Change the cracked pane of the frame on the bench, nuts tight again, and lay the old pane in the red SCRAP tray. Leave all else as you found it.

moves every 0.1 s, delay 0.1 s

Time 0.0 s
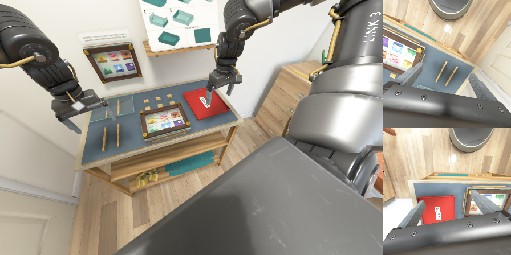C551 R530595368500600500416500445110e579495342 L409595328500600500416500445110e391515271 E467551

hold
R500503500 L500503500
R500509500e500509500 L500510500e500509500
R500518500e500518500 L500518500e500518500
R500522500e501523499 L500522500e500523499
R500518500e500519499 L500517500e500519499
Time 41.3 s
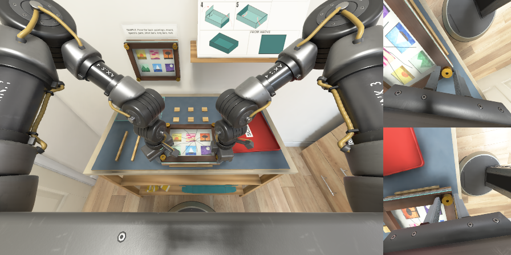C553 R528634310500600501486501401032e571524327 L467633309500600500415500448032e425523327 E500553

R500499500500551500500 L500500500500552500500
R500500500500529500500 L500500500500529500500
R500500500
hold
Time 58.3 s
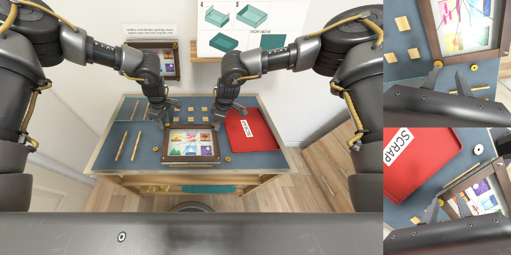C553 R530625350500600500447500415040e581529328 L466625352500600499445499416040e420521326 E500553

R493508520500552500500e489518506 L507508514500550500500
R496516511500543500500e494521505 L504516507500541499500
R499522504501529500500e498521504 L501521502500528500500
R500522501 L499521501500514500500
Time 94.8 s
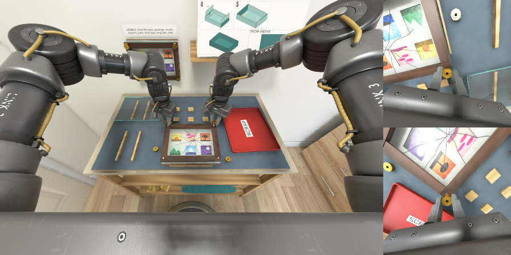C553 R529628357500600500426500567022e573526328 L466628356500600501414499551022e417535329 E500553

R512496535500547500500 L477496499499527500500
R515502542500552500500 L472502499499530500500
R515508542500553500500 L472509498500531500500e482497495
R512521531500554500500 L479521499500531500500
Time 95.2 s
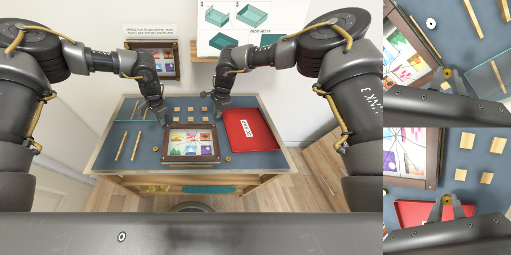C553 R534628371499600499482500598022e572532329 L457628355500600500439500579022e409533326 E500553

R507533518501553500500 L488531499500530500500
R503537507501547499500 L496536499500527500500
R502533503500538500500 L499532500501522500500
R500525501500523500500 L500525500501513500500
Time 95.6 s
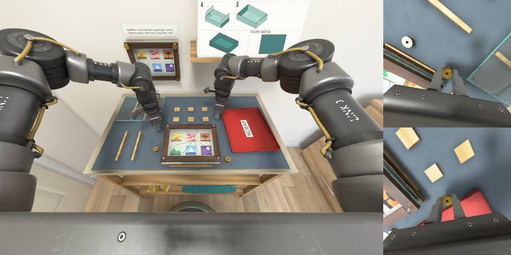C553 R535640376500600500544500590022e570546331 L454640355500600500470500596022e409539327 E500553

R500519499 L500518499
R499512499 L500512499500501500500
R500507499500500500518 L500507500500500500518
R500503500 L500503501
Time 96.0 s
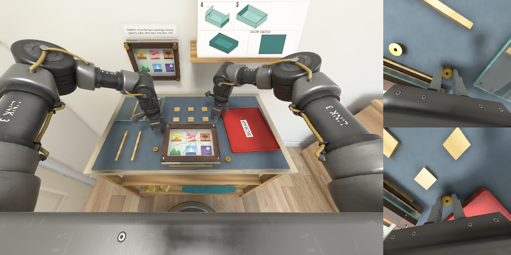C553 R536646376500600500551500586022e569551332 L454646355500600500475500597022e410543328 E500553

hold
hold
hold
hold
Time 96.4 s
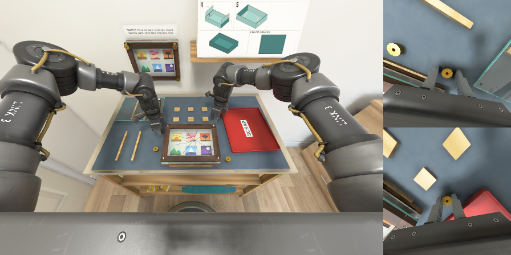C553 R536646376500600500551500586023e569551332 L454646355500600501475499597040e410543328 E500553

hold
hold
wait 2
R500490500500502500506 L500491499500501500506
R500479500500503500500 L500479500e500483498
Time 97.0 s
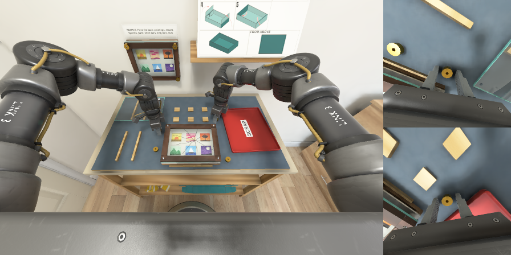C553 R536647376500600500551500586040e569551332 L454646355500600500475499597040e410543328 E500553

R500461500501506500500 L500461500e497470495
R499451498500512500500 L501451497500501500500e497464493
R493454494500528500500 L509455486500502500500
R485467488500545500500e500477497 L518468474500504500500
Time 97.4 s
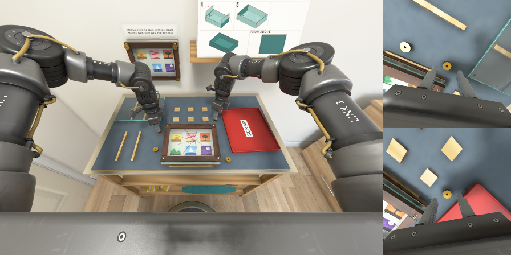C553 R536634376500600500558500581046e572543331 L454634355500600501476499597046e408534326 E500553

R480483484500557500500e496484498 L525483465499506500500
R479491484500561500500e491487499 L527491463499506500500
R478496482499563500500e490494500 L527496461499506500500
R478498482499562500500e490496500 L527498461500506500500
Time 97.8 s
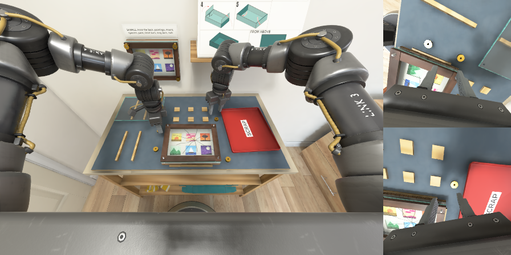C553 R529625371500600501596500528046e571536330 L462625343500600500482500598046e411527325 E500553

R479499482500562500500e491497500 L527499461500506500500
R478500482500563500500e489497500 L528500460500506500500
R478500482500562500500e489499500 L528501461500506500500
R478502482500563500500e488499500 L528502460499506500500
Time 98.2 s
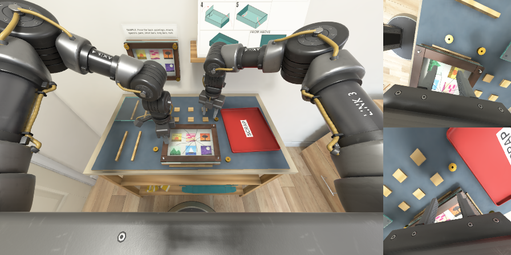C553 R520625364500600500580500441046e566535330 L474625327500600501491499600046e422526327 E500553

R478504482500562500500e489501500 L527504461499506500500
R479508483500559500500e486504501 L526507463499505500500
R484519487500544501500e490513502 L519519472500504500500
R491529493500525500500 L511528485
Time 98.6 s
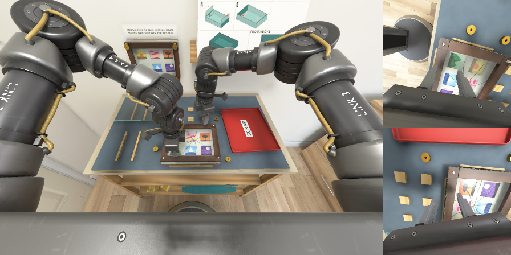C553 R512627357501600500515500401046e561536331 L484627312500600500498500600046e435528329 E500553

R498531498499510500500 L503530495
R499522500499503500460 L501522500499500499460
R500511500500500500460 L500512500500500500460
R500504499501499500460 L500504499500500500460
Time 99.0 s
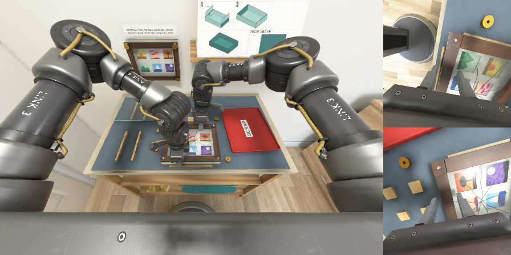C553 R510637356501600499500499400041e560543331 L485637309500600500499500600042e438536330 E500553

R500500499501500500467 L500500499500500500465
hold
hold
hold
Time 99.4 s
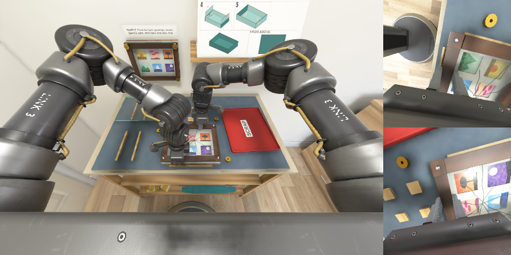C553 R510637356501600500500500400025e560543332 L485637310500600500499500600025e438536331 E500553

hold
hold
hold
R500496500 L500496499
R500493500 L500493499
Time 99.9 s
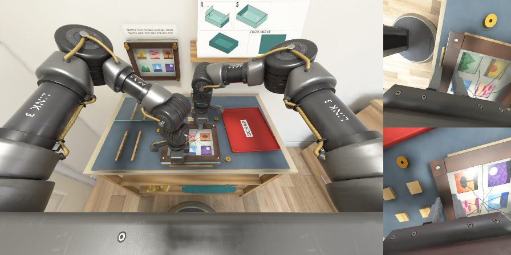C553 R510637356501600500500500400025e560543331 L485637310500600500499500600025e438536330 E500553

R500487500 L500488500
R500484499 L500484500
R500481500 L500481500
R500481501 L498481499
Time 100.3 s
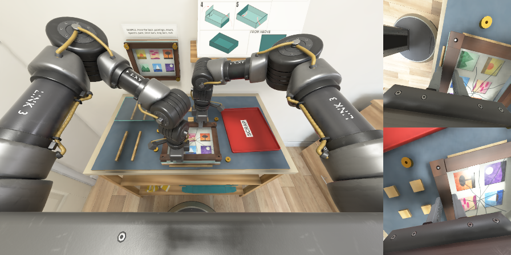C553 R510632356501600500500500400025e561539331 L485631310500600500499500600025e437532329 E500553

R500485504 L487485501
R499490507 L472490501e473488496
R497494512 L455495502
R496497515 L445497503
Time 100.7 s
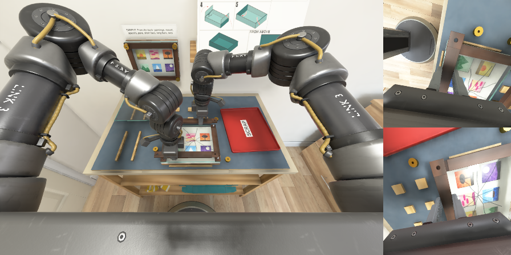C553 R510627358500600500500500400025e559537331 L476627310500600500499500600025e427527328 E500553

R496498516 L440499503
R496499516 L439499503
R496499516500499501500 L440499502e436500480
R497500516 L440499502e435500474
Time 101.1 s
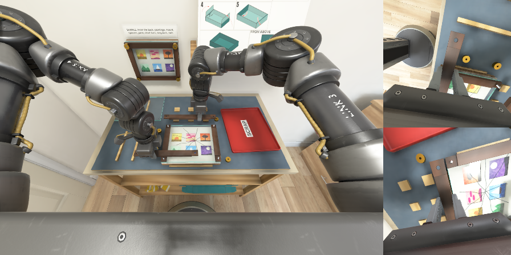C553 R509627364501600500500500400025e556537330 L457627311500600500499500600025e409527325 E500553

R497500517 L440500502e436502469
R497501516 L441501503e436506464
R496502516 L440502503e439507460
R497505516 L441505503
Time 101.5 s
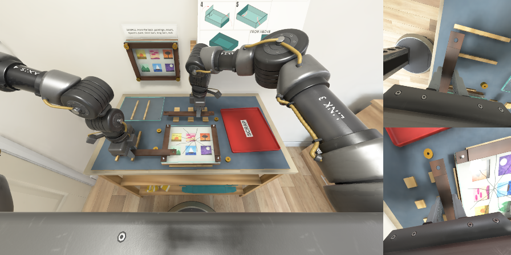C553 R507627371500600500501500400025e550539330 L431627312500600500499500600025e377529309 E500553

R497512515 L444510502
R497520514 L451517502
R498530509 L468526501
R499535504 L486532501
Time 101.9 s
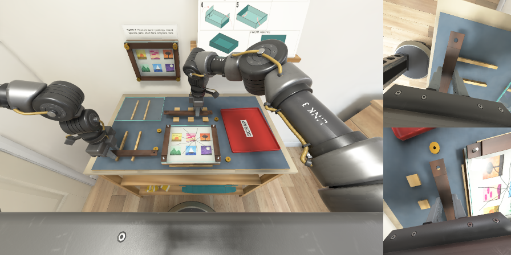C553 R506634376500600500501500400025e542546329 L412633313500600500499500600025e361536296 E500553

R501531501 L499528501e499525504
R502522500 L502520500
R501512500 L502511499
R500507499500500500521 L500507499501500500521
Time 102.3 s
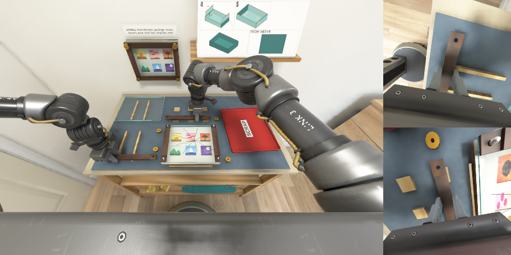C553 R506644376500600500501500400025e541552329 L411642313500600500499500600025e361544297 E500553

hold
hold
R500500500 L501500500
hold
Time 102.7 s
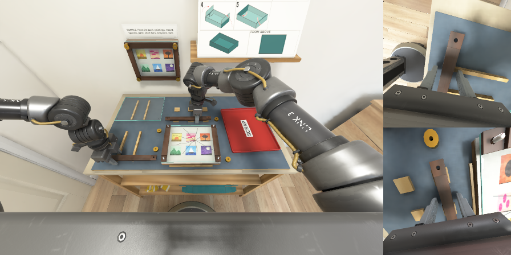C553 R506644376500600500501500400046e540553329 L412643313500600500499500600046e361544297 E500553

hold
L500500500
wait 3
R500491500500499500500 L500491500500501500500
R500480500500498500500 L500481500500502500500
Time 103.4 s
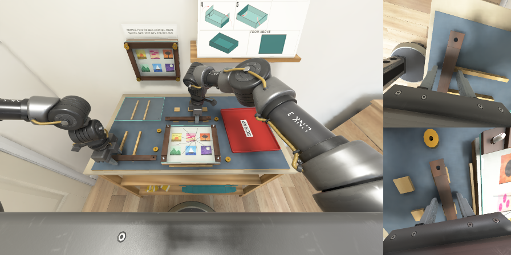C553 R506644376500600500501500400046e540553329 L412643313500600501499499600046e361544297 E500553

R501463500500495500500 L501466500500504500500
R502453496500491500500e511460500 L504457501500509500500
R509458485500479500500 L521461509500521500500
R516471472500467500500 L540474517500534500500
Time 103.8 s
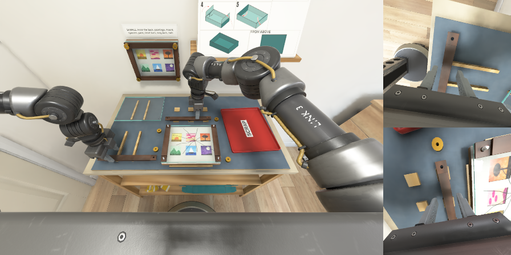C553 R506633376500600500507500400046e543544329 L412632313500600501505499600046e360538295 E500553

R523486464500458500500 L555487524499542501500
R525494462500456500500 L560493526499545501500e554486546
R524498460499455500500 L559497526500545500500e557489541
R522499459499455500500 L557499524500545499500
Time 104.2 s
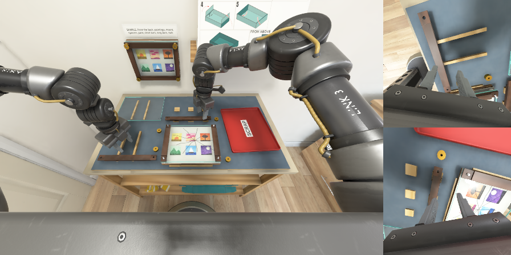C553 R514625362500600501559500419046e562528329 L432625322499600500558501581046e381530312 E500553

R522500459499455500500 L557501524500544499500
R523502460500456500500e527484494 L557502524500544500500
R524504461500457500500e524485493 L558504525501544500500
R522508463500459500500e520491495 L555508524501542499500
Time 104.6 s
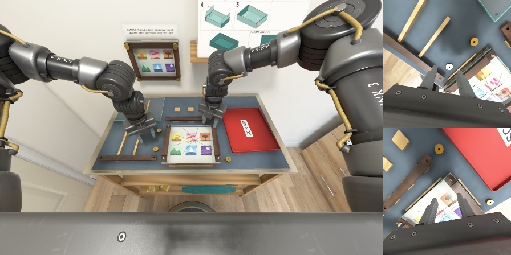C553 R523625347500600501594500466046e573522327 L454625332499600500594501535046e403530324 E500553

R515519473499471500500e512505500 L538519516500529499500
R507528485499484500500 L520528509500516500500
R502530495 L505530503500506500500
R499523500500499500460 L499523502501502499460
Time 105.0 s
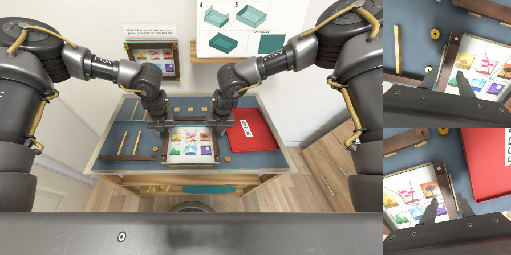C553 R528631338500600501600500499046e576524327 L467631337500600499600500502046e414534328 E500553

R500512500500500500460 L499512501501500499460
R500504499500500500460 L500504499501499500460
R500499499500500500465 L500499499500499500465
L500499499500500500500
